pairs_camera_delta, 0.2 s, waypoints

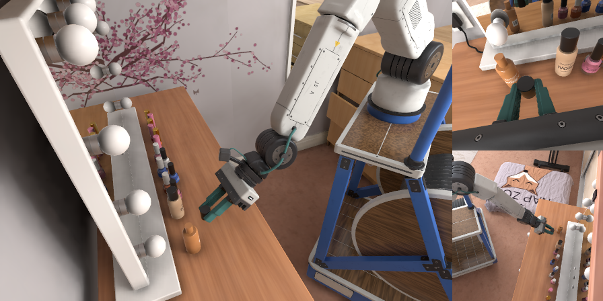R -45 149 678, -72 69 11, -41 -55 73, 24. Camera 601, -6 -78 -63

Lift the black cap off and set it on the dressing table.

position x=+3 y=+24 z=+21 rotation rx=+0.1 ry=+0.2 rz=+0.2 grip=-23
